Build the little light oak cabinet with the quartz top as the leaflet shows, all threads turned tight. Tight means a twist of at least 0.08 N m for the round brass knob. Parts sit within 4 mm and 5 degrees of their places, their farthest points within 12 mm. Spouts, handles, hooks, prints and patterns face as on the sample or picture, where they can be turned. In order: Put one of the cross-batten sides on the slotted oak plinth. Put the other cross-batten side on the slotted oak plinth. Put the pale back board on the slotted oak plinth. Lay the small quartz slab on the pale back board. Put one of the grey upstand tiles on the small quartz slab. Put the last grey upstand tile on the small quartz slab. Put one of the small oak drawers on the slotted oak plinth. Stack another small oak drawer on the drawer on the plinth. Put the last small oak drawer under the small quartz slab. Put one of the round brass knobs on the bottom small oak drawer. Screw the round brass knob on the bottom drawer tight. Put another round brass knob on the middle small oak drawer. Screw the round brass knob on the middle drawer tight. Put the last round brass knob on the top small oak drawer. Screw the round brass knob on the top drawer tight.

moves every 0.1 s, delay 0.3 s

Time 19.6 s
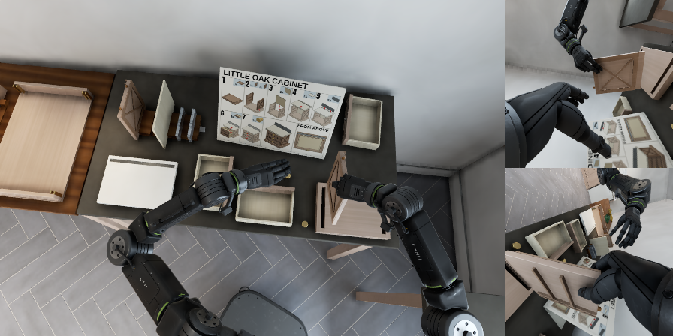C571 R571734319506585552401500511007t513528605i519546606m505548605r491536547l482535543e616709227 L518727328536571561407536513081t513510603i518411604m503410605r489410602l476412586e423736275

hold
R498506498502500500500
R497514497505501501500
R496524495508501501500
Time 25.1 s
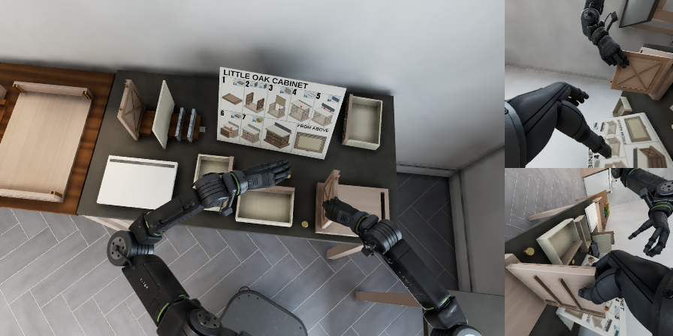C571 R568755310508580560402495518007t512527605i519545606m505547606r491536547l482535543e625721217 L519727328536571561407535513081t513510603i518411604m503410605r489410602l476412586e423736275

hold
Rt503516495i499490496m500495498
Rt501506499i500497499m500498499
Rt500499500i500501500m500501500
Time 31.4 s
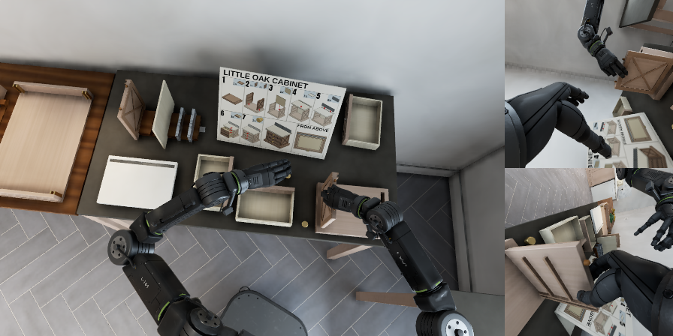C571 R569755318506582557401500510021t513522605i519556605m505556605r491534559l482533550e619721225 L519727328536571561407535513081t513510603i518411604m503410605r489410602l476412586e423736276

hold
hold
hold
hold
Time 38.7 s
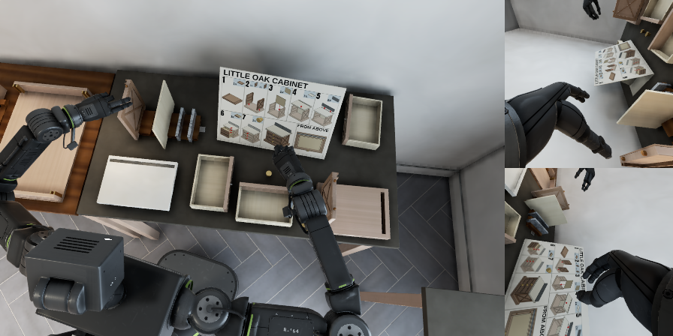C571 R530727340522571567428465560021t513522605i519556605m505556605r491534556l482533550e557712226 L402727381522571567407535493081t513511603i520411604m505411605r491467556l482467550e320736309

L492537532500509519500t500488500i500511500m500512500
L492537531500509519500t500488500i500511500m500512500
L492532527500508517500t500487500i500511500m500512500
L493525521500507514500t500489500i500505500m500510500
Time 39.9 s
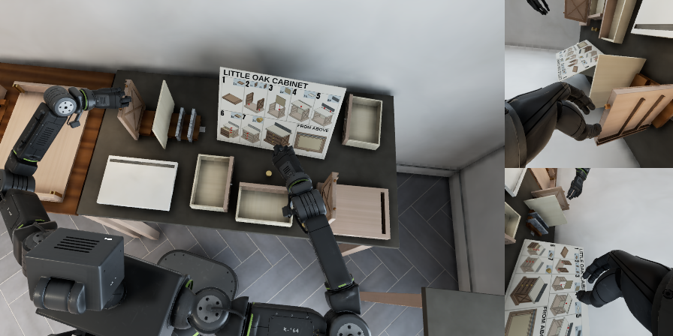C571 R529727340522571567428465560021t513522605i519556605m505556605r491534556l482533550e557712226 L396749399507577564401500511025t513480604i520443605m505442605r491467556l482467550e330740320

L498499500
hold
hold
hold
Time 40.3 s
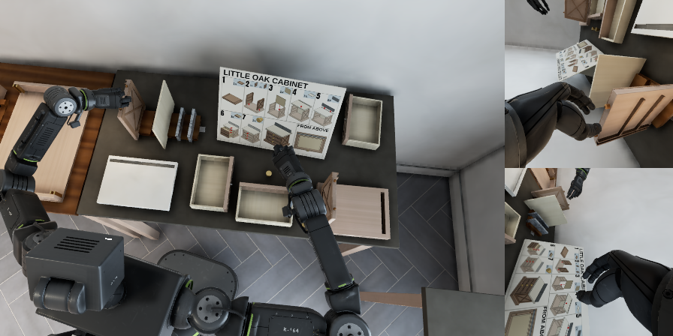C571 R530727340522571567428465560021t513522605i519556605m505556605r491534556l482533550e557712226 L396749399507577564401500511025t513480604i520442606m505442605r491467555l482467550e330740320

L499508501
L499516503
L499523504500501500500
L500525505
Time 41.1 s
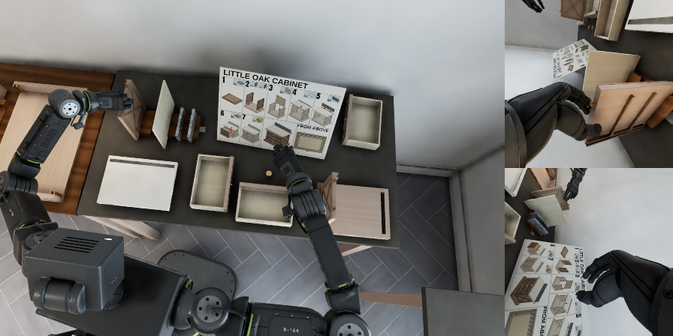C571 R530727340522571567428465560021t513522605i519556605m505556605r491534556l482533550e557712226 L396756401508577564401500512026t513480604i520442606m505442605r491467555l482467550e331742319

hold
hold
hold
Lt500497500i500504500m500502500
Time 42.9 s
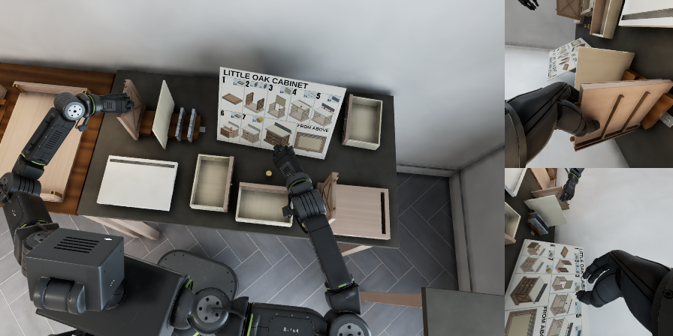C571 R530727340522571567428465560021t513522605i519556605m505556605r491534556l482533550e557712226 L396762402508577564401500512008t513473605i520453606m505452605r491466555l482467550e332745319

L499466498r500500498l501500498
L501460497r500500498l500500498
L506455492
L512450487500499500500r500500498l500500498
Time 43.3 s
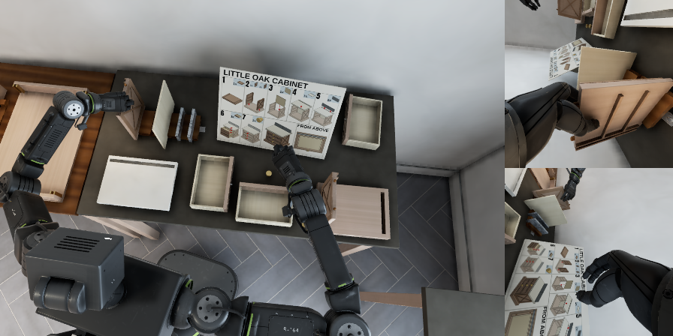C571 R529727340522571567428465560021t513522605i519556605m505556605r491534556l482533550e557712226 L396759403508577564401500512007t513472604i520453606m505453605r492466552l483467547e332744319

L518447482500498500500e504478514
L523446478e501470514
L526446477500498500500r500499499l500499499e501462515
L528446477499498500500e504458516
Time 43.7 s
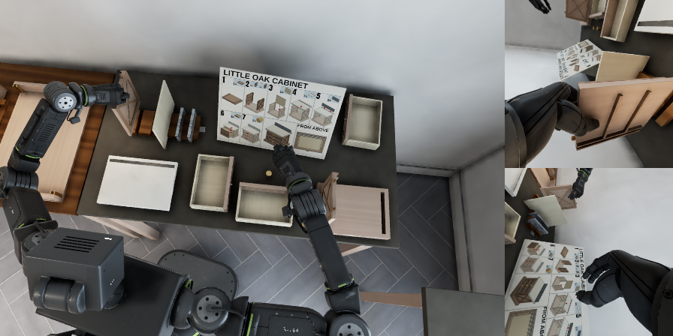C571 R529727340522571567428465560021t513522605i519556605m505556605r491534556l482533550e557712226 L398744401507577564401500511007t513472604i520453606m506452605r492467550l482467545e332739323

L529448479499497500500e509458517
L529451482499496499500e513459517
L525459486498495499500t502481493m499508495r500499499l500499499e513465514
L520468489498494499500e512471511
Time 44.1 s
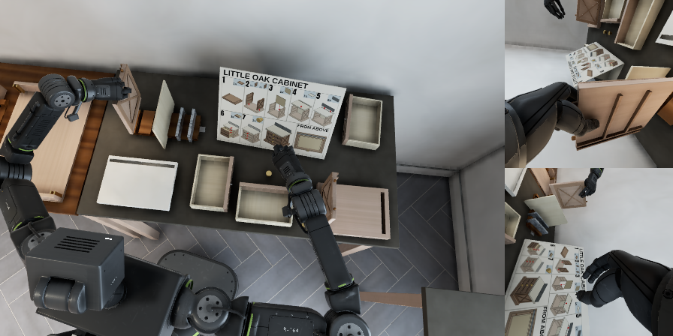C571 R529727340522571567428465560021t513522605i519556605m505556605r491534556l482533550e557712226 L406726394505577564400500509007t513472604i520453606m506452605r492466549l482466544e333727328

L512480493e508480507
hold
L500496498500499500500m499508497r499499499
hold
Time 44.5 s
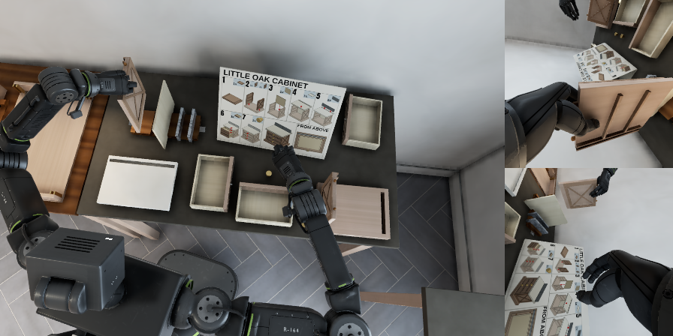C571 R530727340522571567428465560021t513522605i519556605m505556605r491534556l482533550e557712226 L415712389502578562400500503007t513472604i519453606m506453605r492465548l482465543e337715333

hold
B500499500
B500494496
B501485489
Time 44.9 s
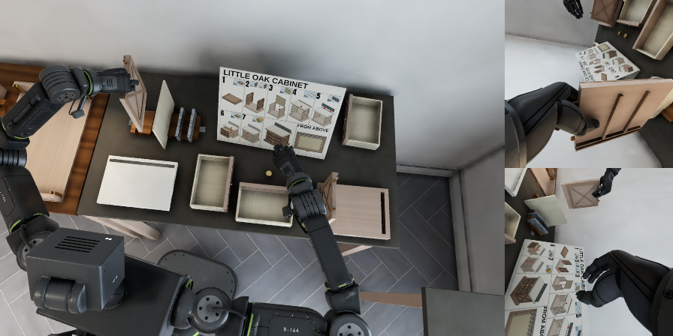C571 R530727340522571567428465560021t513522605i519556605m505556605r491534556l482533550e557712226 L417710388500579562400500500007t513472604i519453606m505453605r491464547l482465543e338712333

B501474480
B501463471
B501453464
B501445458
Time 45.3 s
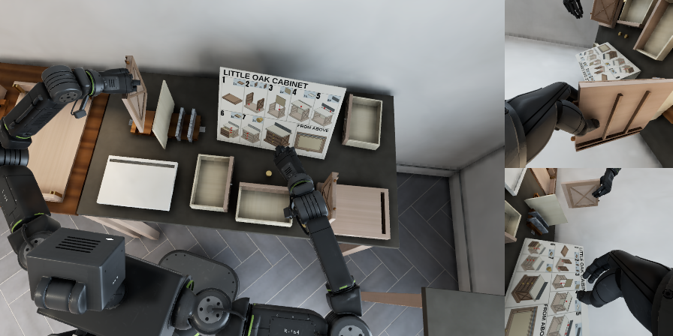C571 R532726338523571567429465561021t513522605i519556605m505556605r491534556l482533550e559712224 L419710388501579562400500502007t513472604i519453606m505453605r491464547l482465543e341712334

B501440454
B500436451
B500434449
B500433449
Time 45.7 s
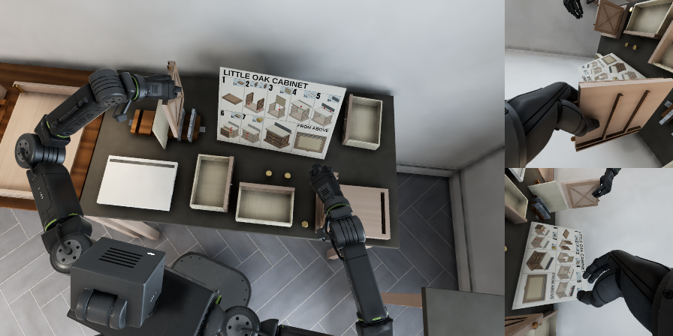C571 R560727322529571564435465568021t513522605i519556605m505556605r491534556l482533550e574712205 L453710382507579561401500511007t513472604i519453606m505453605r491464547l482465543e368712336

B501435450
B501439453
B500446458
B500453464
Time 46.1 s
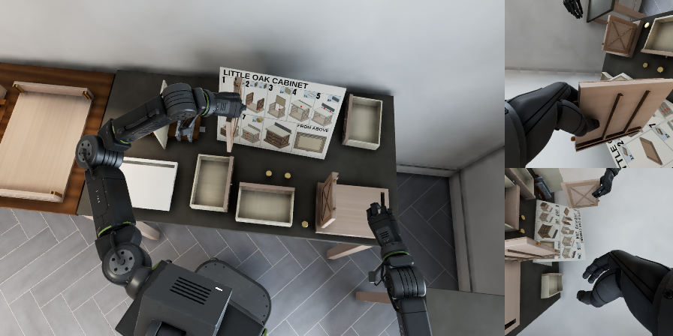C571 R596727293538571560446465576021t513522605i519556605m505556605r491534556l482533550e594712176 L498710368516579560403500526007t513472604i519453606m505453605r491464547l482465543e408712334

L494499501 B501462471
L495499501500500499500 B501472478
L497500502 B501483487
hold
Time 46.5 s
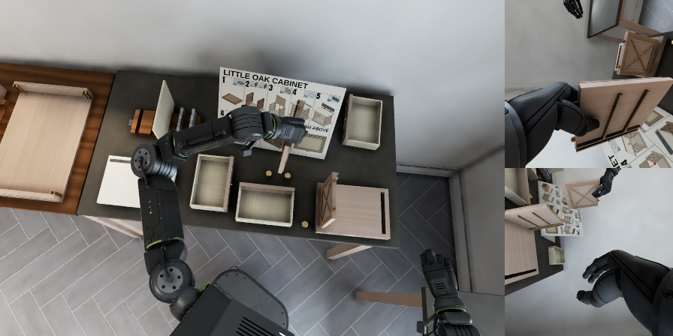C571 R624727263544571555456464582021t513522605i519556605m505556605r491534556l482533550e607712148 L537710350523579557407500537007t513472604i519453606m505453605r491464547l482465543e442712328

hold
hold
hold
hold
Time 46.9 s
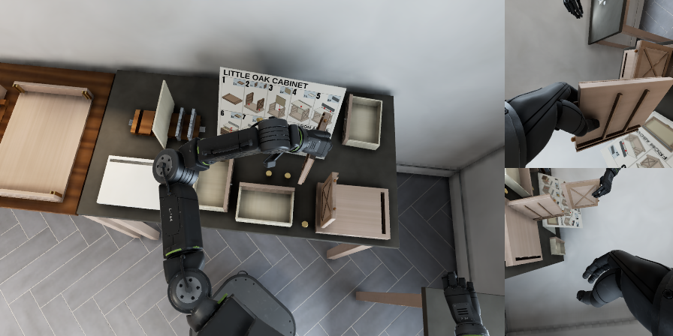C571 R633727252547571553459464584021t513522605i519556605m505556605r491534556l482533550e611712138 L549710343525579556409500541007t513472604i519453606m505453605r491464547l482465543e454712325

Lt501481493i498513495m500508496
hold
hold
hold
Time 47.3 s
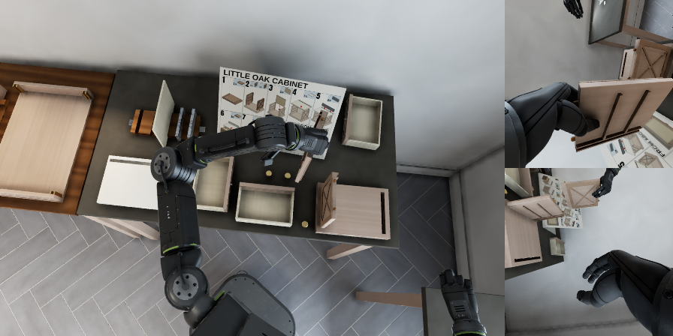C571 R631727254547571553459465584021t513522605i519556605m505556605r491534556l482533550e611712138 L548710344526579556409501541007t513472604i519453606m505453605r491464547l482465543e454712325

Re501501501 L510495496500499500500e510492502
L525491492e520482502
Re501500501 L543488487500497500500e537476503
L555489484499496500500e551480502
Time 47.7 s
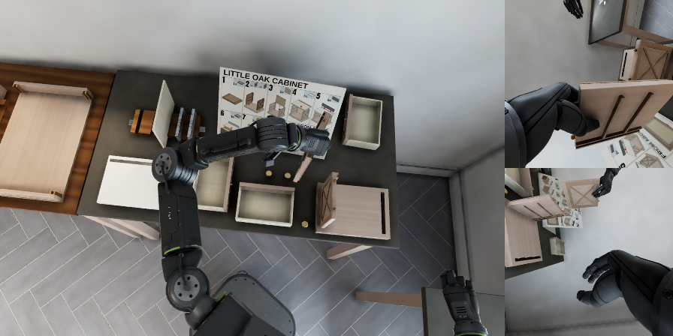C571 R632727253547571553459465584021t513522605i519556605m505556605r491534556l482533550e611712138 L548710343526579556409500541007t513473605i521454606m506453605r491464547l482465543e454712325

L563493482499496499500e559484499
L565502481499496499500
L564512481500495499500
L562521482500494499500
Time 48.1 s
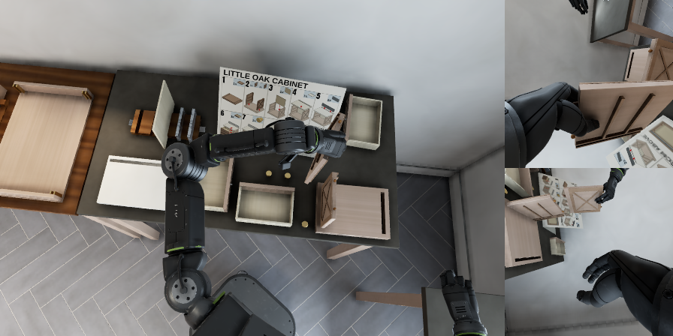C571 R632727253547571553459465584021t513522605i519556605m505556605r491534556l482533550e611712138 L560707341524579556408500538007t512473604i521454606m506453605r491464547l482465543e464706326

L558531482499494499500
L554538482499495499500
L550543482499495498500
L547548482499494498500
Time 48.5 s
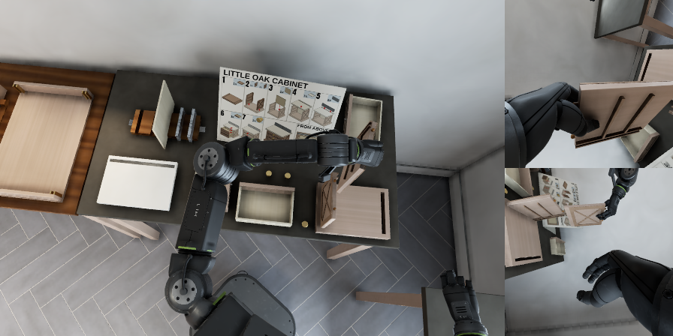C571 R632727253547571553459465584021t513522605i519556605m505556605r491534556l482533550e611713138 L583710335521580557406501533007t512473604i521454606m506453605r491464547l482465543e484703324

L543550480499493499500
L541551478499493499500t503481493e538521478
L539549474498493499500e539519475
L538545472498492498500e540518471
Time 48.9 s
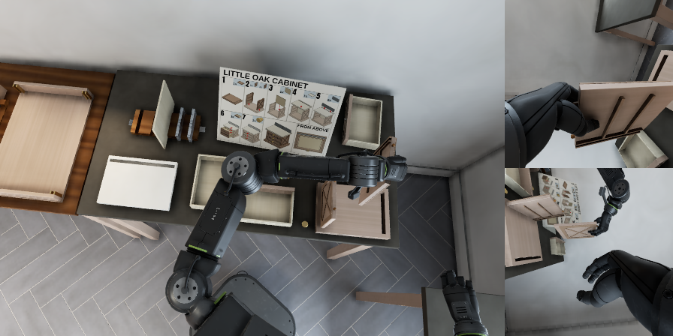C571 R632727253547571553459465584021t513522605i519556605m505556605r491534556l482533550e611713138 L601724329517581557404502527007t512473604i521454606m506453605r491464547l482465543e500709319

L533536473498491498500e537515470
L526527477498491499500
L515514485499494499500
hold
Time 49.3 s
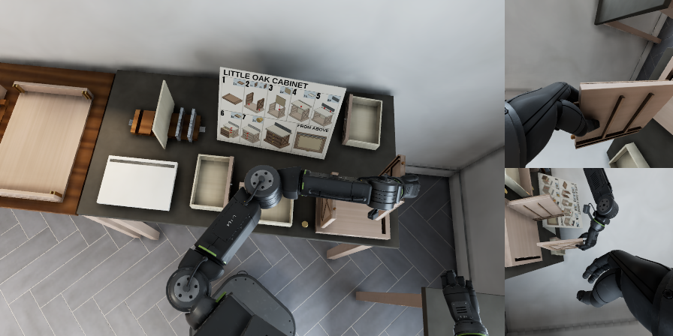C571 R632727253547571553459465584021t513522605i519556605m505556605r491534556l482533550e611712138 L614739323513581556402503519007t513473605i521454606m506453605r491464547l482465543e513715311

hold
hold
hold
L498499499
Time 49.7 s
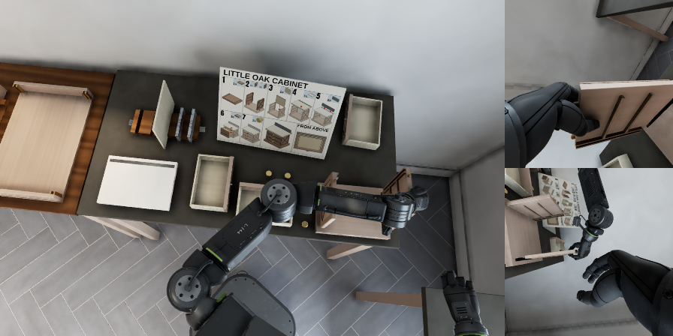C571 R632727253547571553459465584021t513522605i519556605m505556605r491534556l482533550e611712138 L623748316509582556401504510007t513473605i521454606m506453605r491464547l482465543e521718304

hold
L498499499
L498502499
L499505498
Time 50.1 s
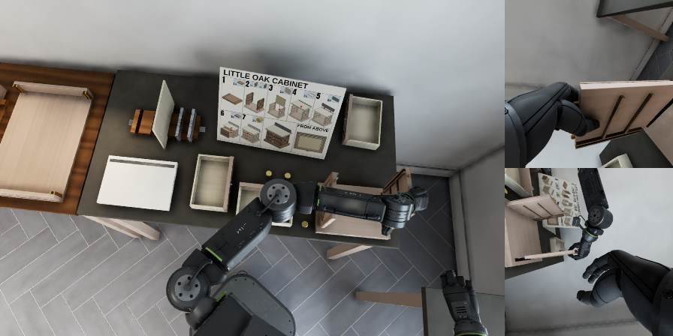C571 R632727253547571553459465584021t513522605i519556605m505556605r491534556l482533550e611712138 L623749316509582556401504510007t513473605i521454606m506453605r491464547l482465543e521718304

L499508497
L499508497
L499507497t504481493i496513494
L498506499
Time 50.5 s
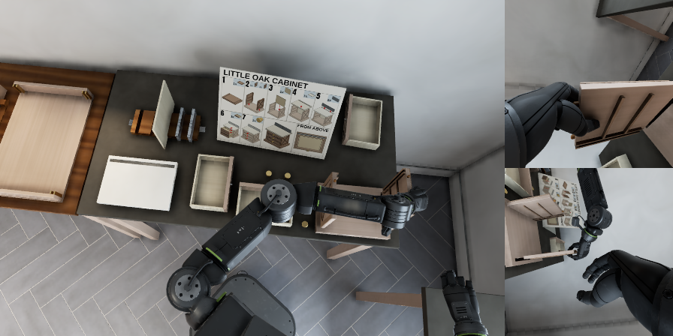C571 R632727253547571553459465584021t513522605i519556605m505556605r491534556l482533550e611712138 L623750315509582556401504510007t513473605i521454606m506453605r491464547l482465543e521719304

L498504501
L498502504
hold
Lt500481493m499506497
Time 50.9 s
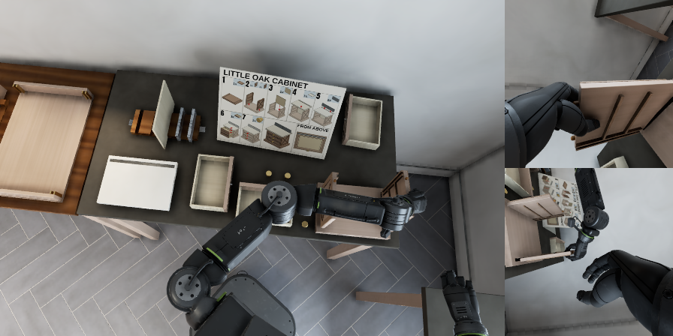C571 R632727253547571553459465584021t513522605i519556605m505556605r491534556l482533550e611712138 L623753315509582556401504510007t514473605i518454606m506453605r491464547l482465543e522720303

hold
hold
L499496501
L498493500
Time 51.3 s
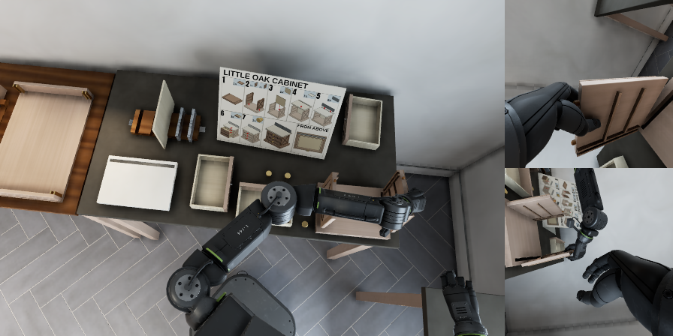C571 R632727253547571553459465584021t513522605i519556605m505556605r491534556l482533550e611712138 L623753316509582556401505510007t515473605i517453606m506454605r491464547l482465543e522721303

L498492500
hold
hold
Lt500481494
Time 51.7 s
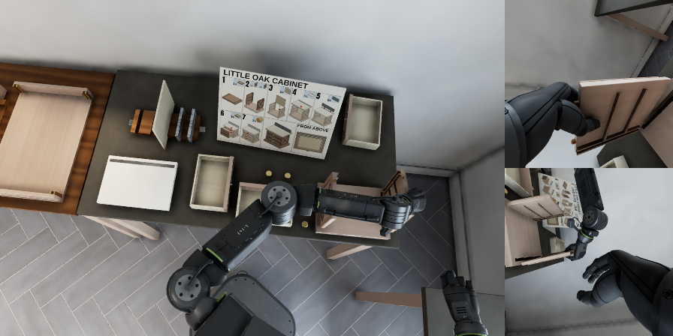C571 R632727253547571553459465584021t513522605i519556605m505556605r491534556l482533550e611712138 L623753316509582556401504510007t514473605i517454605m505454605r491464547l482465543e522720303

hold
hold
Lt500480493i500513494
hold
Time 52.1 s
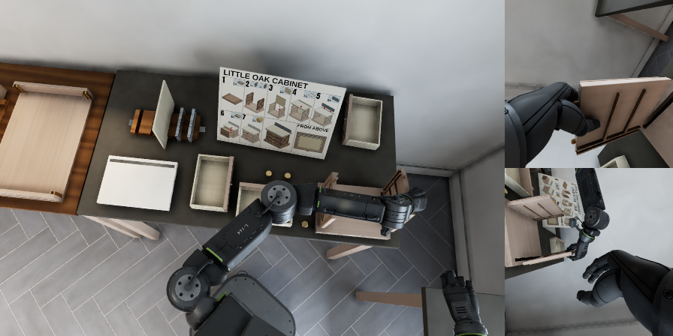C571 R632727253547571553459465584021t513522605i519556605m505556605r491534556l482533550e611712138 L623752316509582556401504510007t514473605i517454605m505454605r491464547l482465543e522720303

L497498499
Lt500480493i498510496
hold
hold
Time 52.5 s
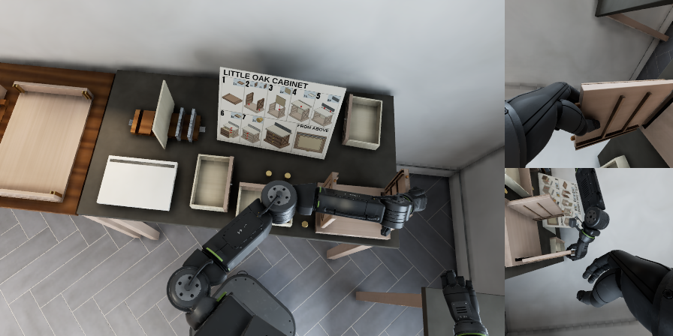C571 R632727253547571553459465584021t513522605i519556605m505556605r491534556l482533550e611712138 L623752316509582556401504510007t513473605i519454605m505454605r491464547l482465543e522720303

L498498500500499500500
L499498500500497500500t503480493m499508496
L499498499500496500500
L499498499500495500500
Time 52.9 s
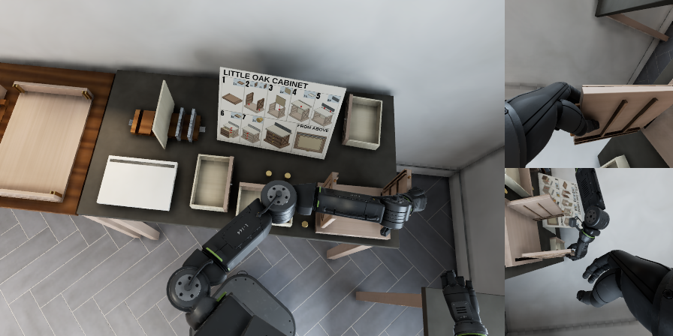C571 R632727253547571553459465584021t513522605i519556605m505556605r491534556l482533550e611712138 L623752316509582556401504510007t512473605i521455605m505453605r491464547l482465543e521720304

L499498499500496500500
L498498499500496500500
L498498499500496500500
L499498499500495500500
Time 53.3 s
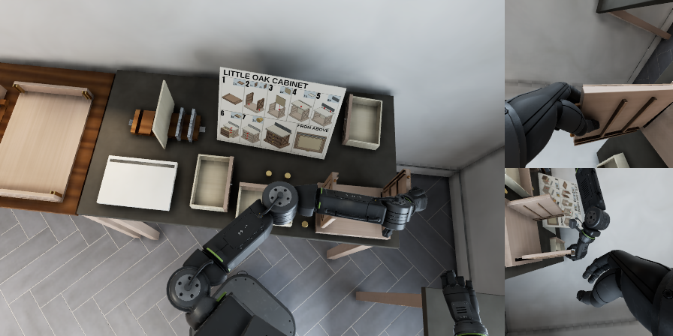C571 R632727253547571553459465584021t513522605i519556605m505556605r491534556l482533550e611712138 L623752316507582556400504506007t512473605i521455605m505453605r491464547l482465543e522720302

L499498499500495500500
L499498499500496499500
hold
hold
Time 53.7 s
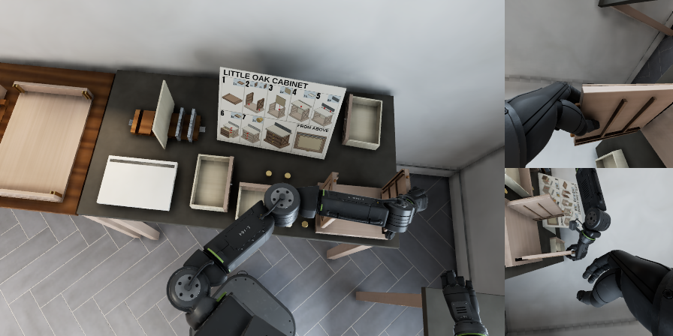C571 R632727253547571553459465584021t513522605i519556605m505556605r491534556l482533550e611712138 L623752316504582556400504502007t512473605i521455605m505453605r491464547l482465543e524719301

Lt503480492i496511495m500507496
hold
L498498499
hold
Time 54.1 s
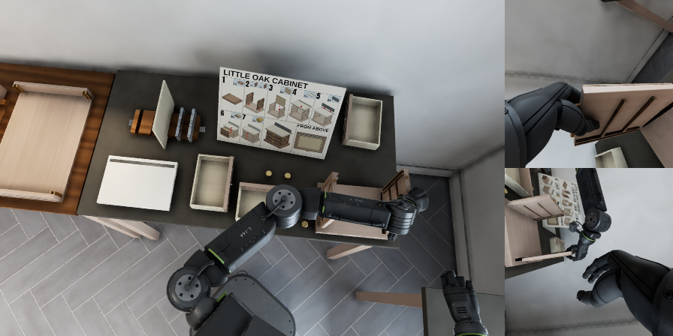C571 R632727253547571553459465584021t513522605i519556605m505556605r491534556l482533550e611712138 L623752316502582556400505497007t512473605i521455605m505453605r491464547l482465543e524719300

hold
L497498498500501500500
L496499497500502500500
L496500496500503500500
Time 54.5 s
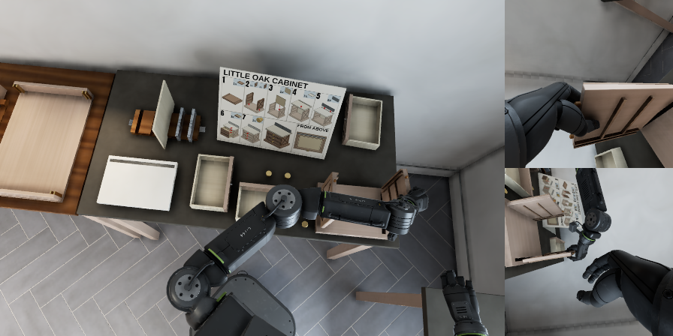C571 R632727253547571553459465584021t513522605i519556605m505556605r491534556l482533550e611712138 L623752316502583556400505497007t513473605i519454605m505453605r491464547l482465543e524719300

L496500495500503500500
L496500495500504500500
L496499495500504500500
hold
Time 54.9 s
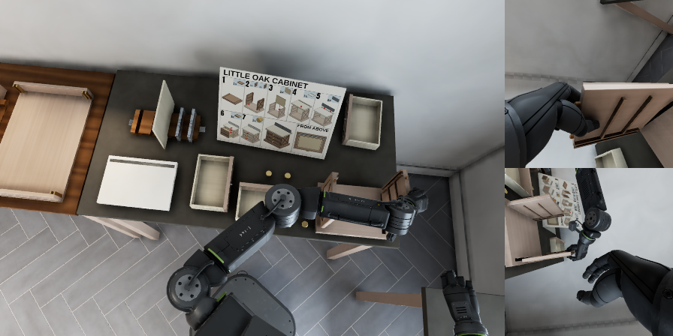C571 R632727253547571553459465584021t513522605i519556605m505556605r491534556l482533550e611712138 L623752315503582556400505499007t513473605i519454605m505453605r491464547l482465543e524720301

L497499498
hold
hold
hold
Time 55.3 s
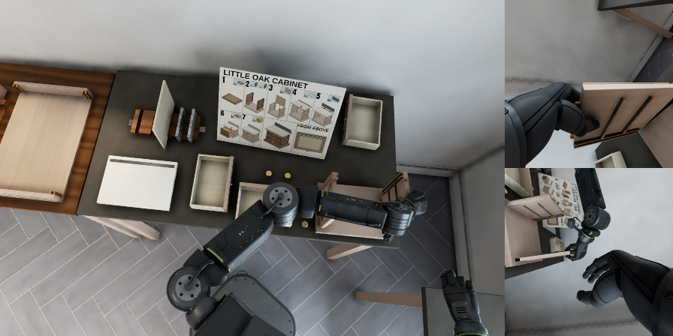C571 R632727253547571553459465584021t513522605i519556605m505556605r491534556l482533550e611712138 L623752313506583556400505503007t513473605i519454605m505453605r491464547l482465543e523720302

L499499500
L500501501
L500502501
L500503501
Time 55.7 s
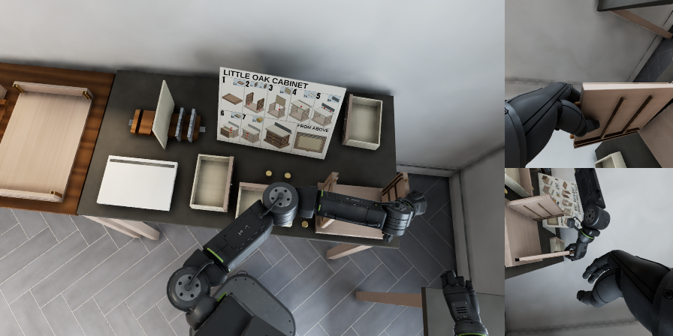C571 R632727253547571553459465584021t513522605i519556605m505556605r491534556l482533550e611712138 L622752313506583556400505504007t513473605i519454605m505453605r491464547l482465543e522720302

L499502502
L498501503
L498499503
hold
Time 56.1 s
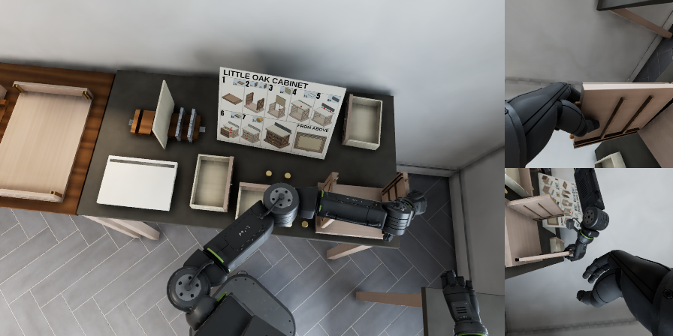C571 R632727253547571553459465584021t513522605i519556605m505556605r491534556l482533550e611712138 L623753314506583556400504504007t513473605i519454605m505453605r491464547l482465543e523721302

hold
hold
L497500498500501500500
L495502496
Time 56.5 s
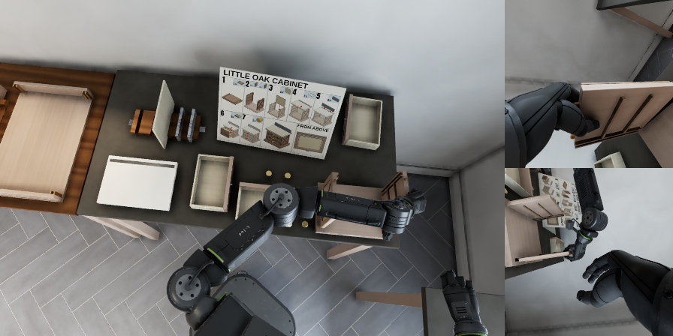C571 R632727253547571553459465584021t513522605i519556605m505556605r491534556l482533550e611712138 L623754315506583556400505504007t513473605i519454605m505453605r491464547l482465543e523721302

L495504493501501499500
L496506492503501499500
L497507491505501499500t503480493i498512494m499506497
L498506491506500500500
L498505493504500500500
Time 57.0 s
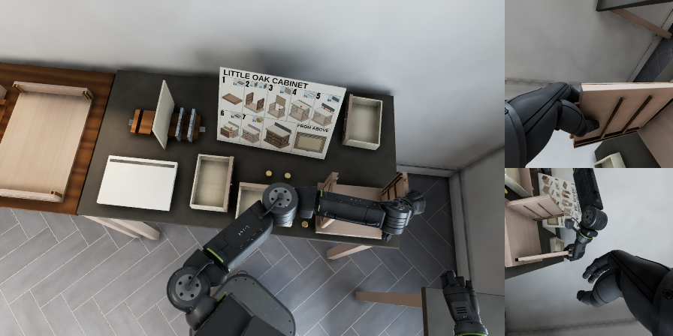C571 R632727253547571553459465584021t513522605i519556605m505556605r491534556l482533550e611712138 L623754314506582556400505504007t512473605i519454605m505453605r491464547l482465543e522721302

hold
hold
hold
L497500500498502502500t502490497i498506498m500503499
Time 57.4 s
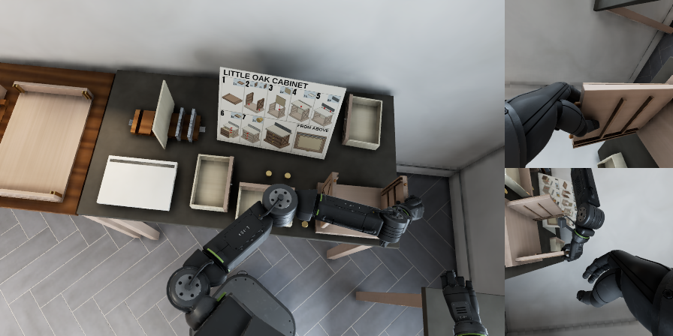C571 R632727253547571553459465584021t513522605i519556605m505556605r491534556l482533550e611712138 L622756311507579561400505505007t512473605i520455605m505453604r491464547l482465543e522723302

L497500501497503504500t500501500i500501500m500501500
L497502501496504505500i500499500m500499500
L497504501496503504500t500501500i500499500m500498500
L497507501t500501500i500498500m500497500e500499500
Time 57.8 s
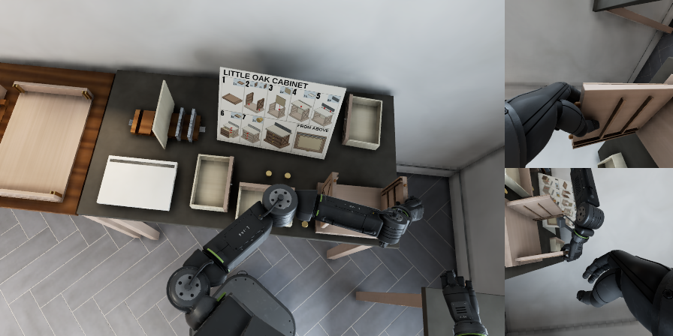C571 R632727253547571553459465584021t513522605i519556605m505556605r491534556l482533550e611712138 L622756311507579561400504506008t512474605i520454605m505453605r491464547l482465543e522723302

L497509500t500502500i500497500m500496500
L497510500t500505499i500491499m500494500r500500502l500500502
L497511499t501503500i500492500m500494501r500501504l500501503
L497510501t501500500r501502508l501502505
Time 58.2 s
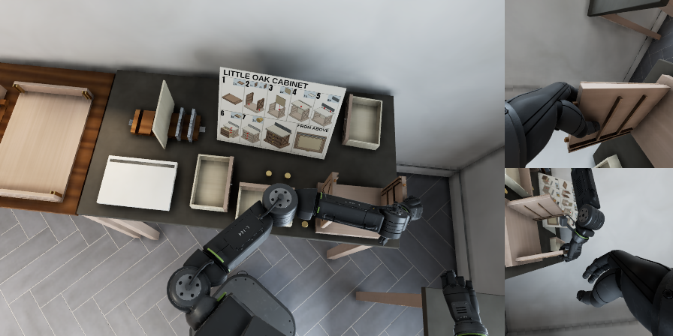C571 R632727253547571553459465584021t513522605i519556605m505556605r491534556l482533550e611712138 L622758311506582557400500509012t512476605i521452605m505451605r491464547l482465543e522723302

Lm501498500r501502508
L499507503500500501500i499500500l500500503
Lr500500506l500500502
Lr500500507
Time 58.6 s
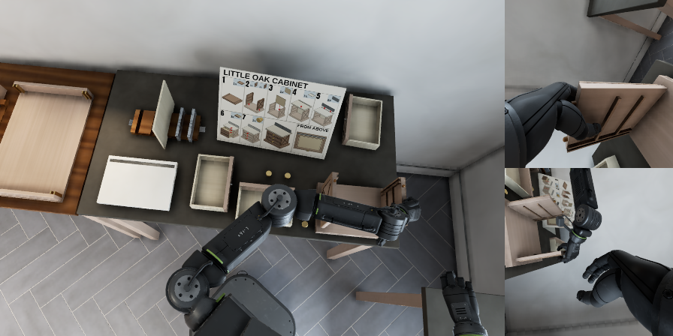C571 R632727253547571553459465584021t513522605i519556605m505556605r491534556l482533550e611712138 L621760310506582557400501510022t513479605i521444605m505444605r492466550l482467546e522723302

Lr499500507
Lr499500507l500500501
Lr499499506
L498506502
